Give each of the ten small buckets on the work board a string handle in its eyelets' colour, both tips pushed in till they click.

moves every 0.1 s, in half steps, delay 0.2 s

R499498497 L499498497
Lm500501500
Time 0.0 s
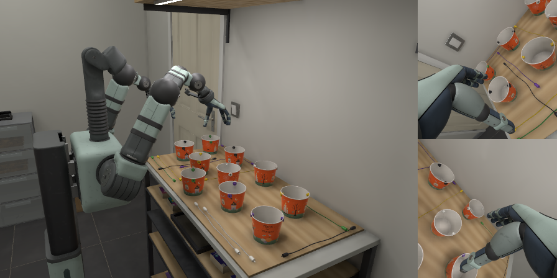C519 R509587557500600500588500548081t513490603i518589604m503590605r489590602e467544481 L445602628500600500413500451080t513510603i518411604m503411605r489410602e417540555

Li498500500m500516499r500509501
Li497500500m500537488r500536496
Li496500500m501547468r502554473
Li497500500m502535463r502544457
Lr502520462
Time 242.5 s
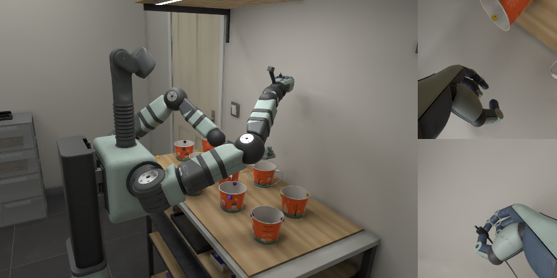C519 R574540568483483597599500517002t516528590i517546591m505538553r491536547e530579460 L563615549553517583416500554014t514479591i515442592m505463563r492466555e468560544

hold
hold
hold
hold
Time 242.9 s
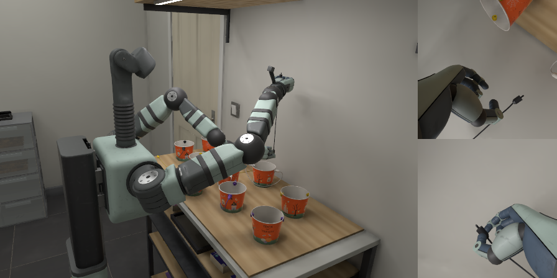C519 R574540568483483597599500517002t517528590i516546591m505538552r491536547e530579460 L563615549553517583416500554014t514479591i515442592m505463563r492466555e468560544

hold
hold
hold
Rt499510495i502490494
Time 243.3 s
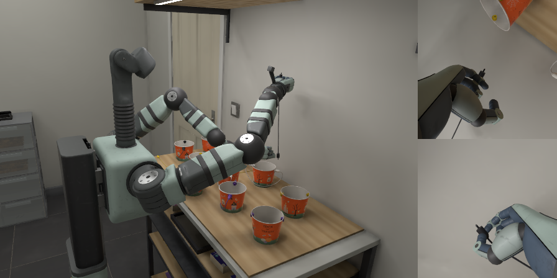C519 R574540568483483597599500517002t517528590i516546591m505538552r491536547e530579460 L563615549553517583416500554014t514479591i515442592m505463563r492466555e468560544

hold
hold
hold
hold
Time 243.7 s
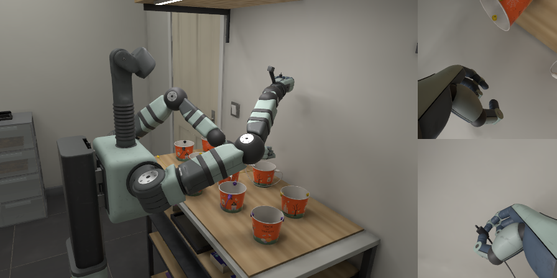C519 R574540568483483597599500517002t516528590i516546591m505538552r491536547e530579460 L563615549553517583416500554014t514479591i515442592m505463563r492466555e468560544

hold
hold
hold
hold
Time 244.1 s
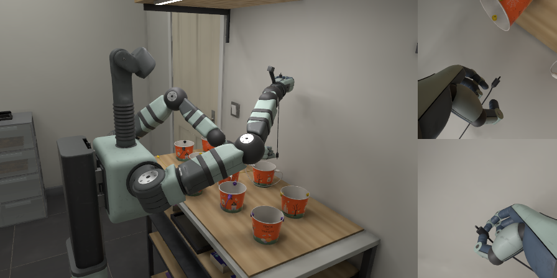C519 R574540568483483597599500517002t516528590i516546591m505538552r491536547e530579460 L563615549553517583416500554014t514479591i515442592m505463563r492466555e468560544

hold
hold
hold
hold
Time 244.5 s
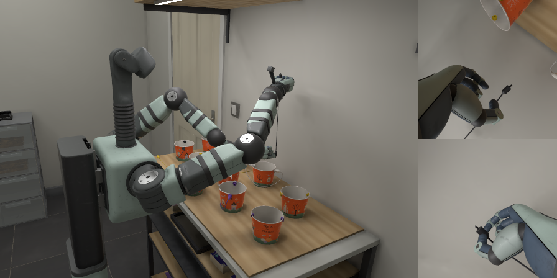C519 R574540568483483597599500517002t516528590i516546591m505538552r491536547e530579460 L563615549553517583416500554014t514479591i515442592m505463563r492466555e468560544

hold
hold
hold
hold
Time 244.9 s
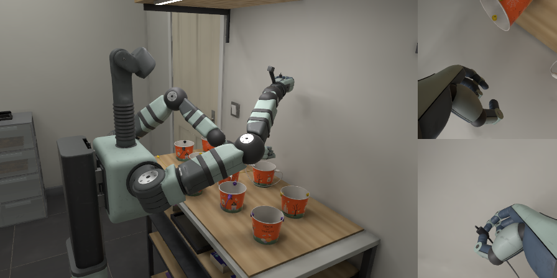C519 R574540568483483597599500517002t516528590i516546591m505538553r491536547e530579460 L563615549553517583416500554014t514479591i515442592m505463563r492466555e468560544

hold
hold
hold
hold
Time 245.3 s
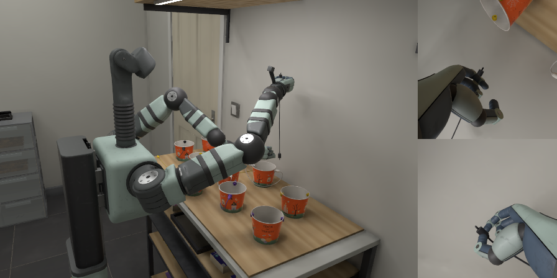C519 R574540568483483597599500517002t516528590i516546591m505538553r491536547e530579460 L563615549553517583416500554014t514479591i515442592m505463563r492466555e468560544

hold
hold
hold
hold
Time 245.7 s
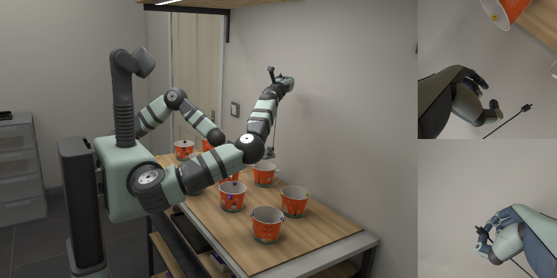C519 R574540568483483597599500517002t516528590i516546591m505538552r491536547e530579460 L563615549553517583416500554014t514479591i515442592m505463563r492466555e468560544

hold
hold
hold
hold
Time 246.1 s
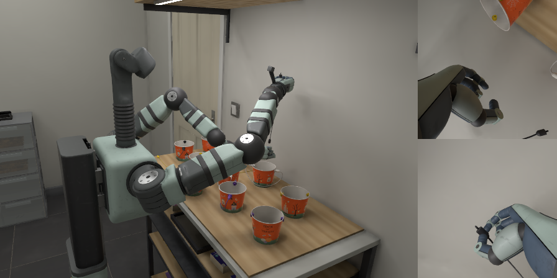C519 R574540568483483597599500517002t516528590i516546591m505538552r491536547e530579460 L563615549553517583416500554014t514479591i515442592m505463563r492466555e468560544

hold
hold
hold
hold
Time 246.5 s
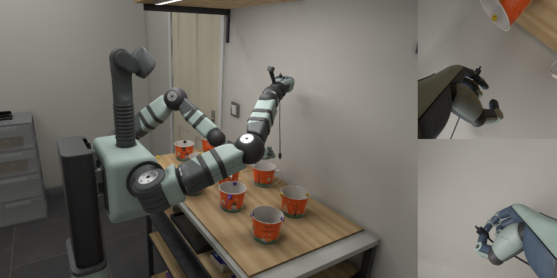C519 R574540568483483597599500517002t516528590i516546591m505538552r491536547e530579460 L563615549553517583416500554014t514479591i515442592m505463563r492466555e468560544

hold
hold
hold
hold
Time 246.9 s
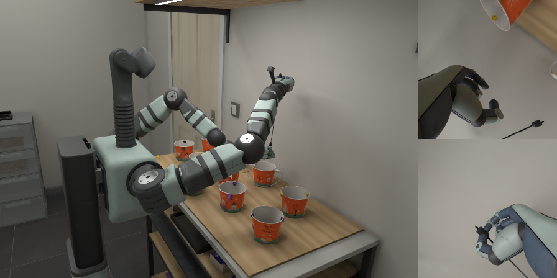C519 R574540568483483597599500517002t516528590i516546591m505538552r491536547e530579460 L563615549553517583416500554014t514479591i515442592m505463563r492466555e468560544

hold
hold
hold
hold
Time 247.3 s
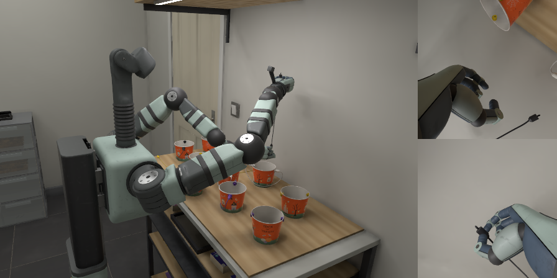C519 R574540568483483597599500517002t516528590i516546591m505538552r491536547e530579460 L563615549553517583416500554014t514479591i515442592m505463563r492466555e468560544

hold
hold
hold
hold
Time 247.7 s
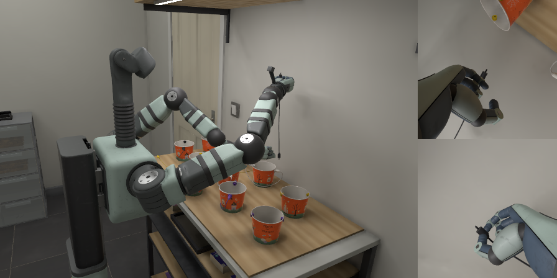C519 R574540568483483597599500517002t516528590i516546591m505538552r491536547e530579460 L563615549553517583416500554014t514479591i515442592m505463563r492466555e468560544

hold
hold
hold
hold
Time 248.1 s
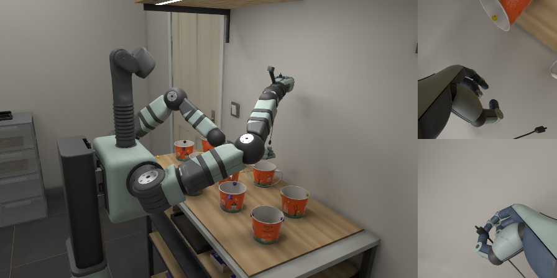C519 R574540568483483597599500517002t516528590i516546591m505538552r491536547e530579460 L563615549553517583416500554014t514479591i515442592m505463563r492466555e468560544

hold
hold
hold
hold
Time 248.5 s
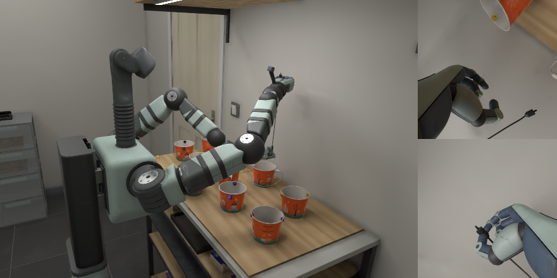C519 R574540568483483597599500517002t516528590i516546591m505538552r491536547e530579460 L563615549553517583416500554014t514479591i515442592m505463563r492466555e468560544

hold
hold
hold
hold
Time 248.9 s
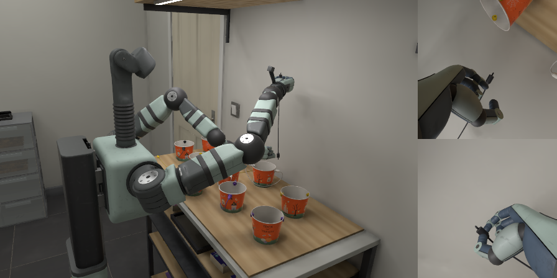C519 R574540568483483597599500517002t516528590i516546591m505538552r491536547e530579460 L563615549553517583416500554014t514479591i515442592m505463563r492466555e468560544

hold
hold
hold
hold
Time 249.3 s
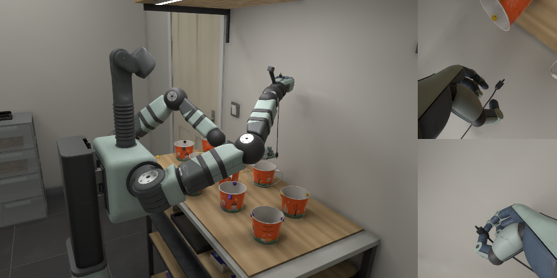C519 R574540568483483597599500517002t516528590i516546591m505538552r491536547e530579460 L563615549553517583416500554014t514479591i515442592m505463563r492466555e468560544

hold
hold
hold
hold
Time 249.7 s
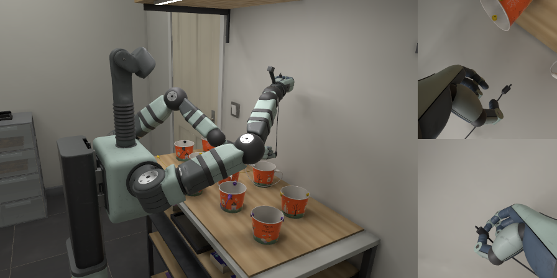C519 R574540568483483597599500517002t516528590i516546591m505538553r491536547e530579460 L563615549553517583416500554014t514479591i515442592m505463563r492466555e468560544

hold
hold
hold
hold
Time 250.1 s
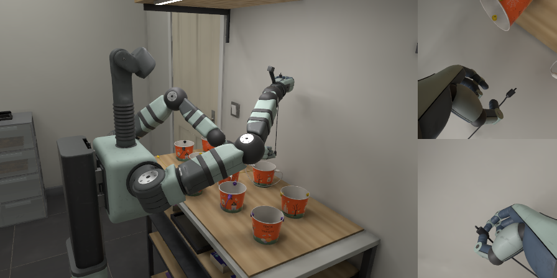C519 R574540568483483597599500517002t516528590i516546591m505538553r491536547e530579460 L563615549553517583416500554014t514479591i515442592m505463563r492466555e468560544

hold
hold
hold
hold
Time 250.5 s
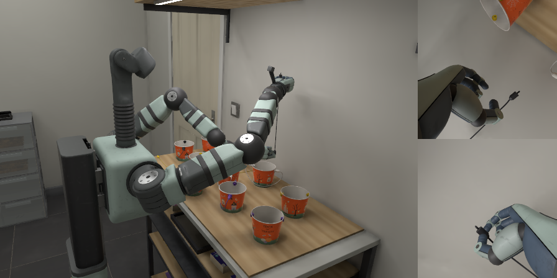C519 R574540568483483597599500517002t516528590i516546591m505538553r491536547e530579460 L563615549553517583416500554014t514479591i515442592m505463563r492466555e468560544

hold
hold
hold
hold
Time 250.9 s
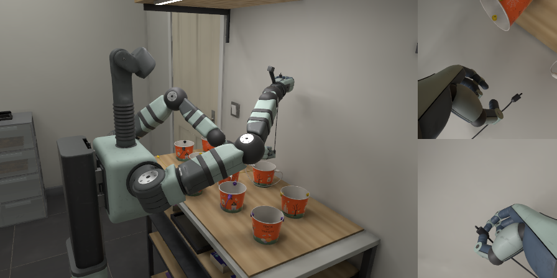C519 R574540568483483597599500517002t516528590i516546591m505538553r491536547e530579460 L563615549553517583416500554014t514479591i515442592m505463563r492466555e468560544

hold
hold
hold
hold
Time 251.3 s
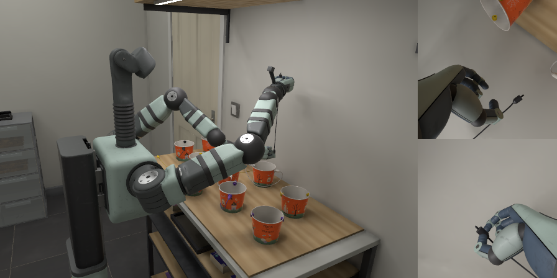C519 R574540568483483597599500517002t516528590i516546591m505538553r491536547e530579460 L563615549553517583416500554014t514479591i515442592m505463563r492466555e468560544

hold
hold
hold
hold
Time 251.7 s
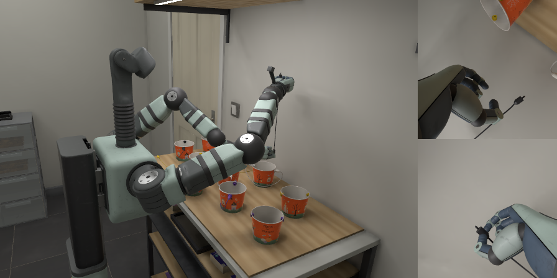C519 R574540568483483597599500517002t516528590i516546591m505538552r491536547e530579460 L563615549553517583416500554014t514479591i515442592m505463563r492466555e468560544

hold
hold
hold
hold
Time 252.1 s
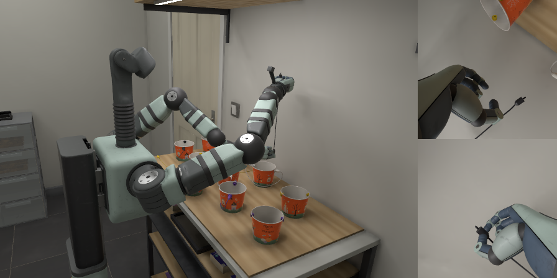C519 R574540568483483597599500517002t516528590i516546591m505538552r491536547e530579460 L563615549553517583416500554014t514479591i515442592m505463563r492466555e468560544

hold
hold
hold
hold
hold
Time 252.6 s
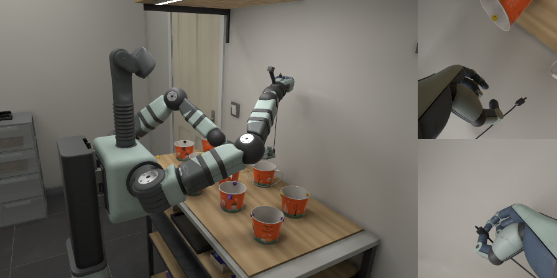C519 R574540568483483597599500517002t516528590i516546591m505538552r491536547e530579460 L563615549553517583416500554014t514479591i515442592m505463563r492466555e468560544

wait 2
L506502514
L516506530
L524510546
L526512551
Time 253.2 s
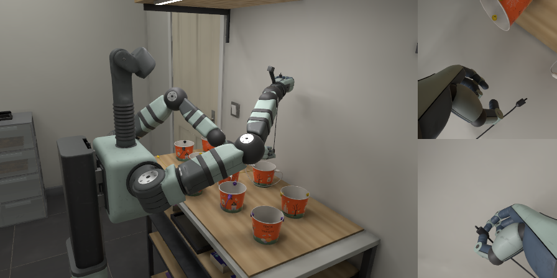C519 R574540568483483597599500517002t516528590i516546591m505538553r491536547e530579460 L563616550553517583416500554014t514479591i515442592m505463563r492466555e468561544

L524510546
L518506536
L508504520
hold
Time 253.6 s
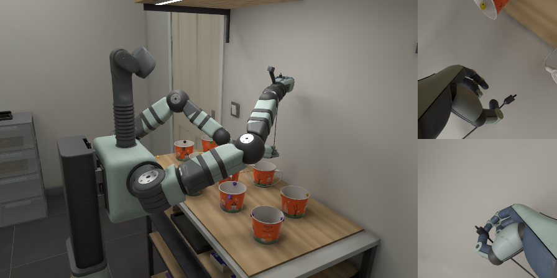C519 R574540569484483597599500517002t516528590i516546591m505538552r491536547e530579460 L569618559553517583416500554014t514479591i515442592m505463563r492466555e470563548

hold
hold
hold
hold
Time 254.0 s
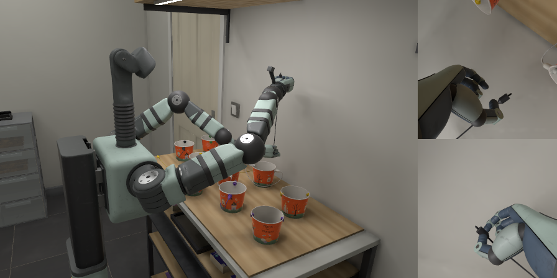C519 R574540568483483597599500517002t516528590i516546591m505538552r491536547e530579460 L571619562553517583416500554014t514479591i515442592m505463563r492466555e470564549

R496500503
hold
R495500502
hold
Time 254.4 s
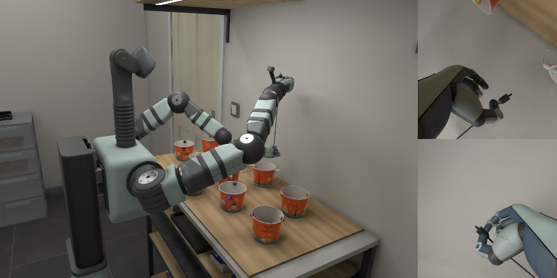C519 R574540568484483597599500517002t516528590i516546591m505538552r491536547e530579460 L571619562553517583416500554014t514479591i515442592m505463563r492466555e470564549

hold
hold
hold
L506502519504500500500
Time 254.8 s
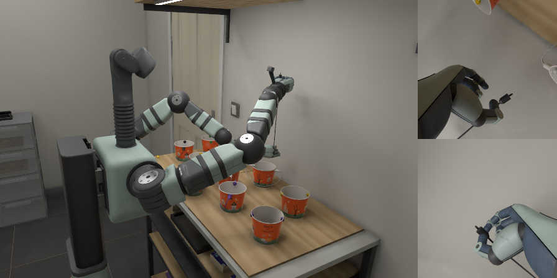C519 R574540569483483597599500517002t516528590i516546591m505538552r491536547e530579461 L571619562553517583416500554014t514479591i515442592m505463563r492466555e470564549

L516506535510502503500
L520508541
L517508533504500502500
L508502520
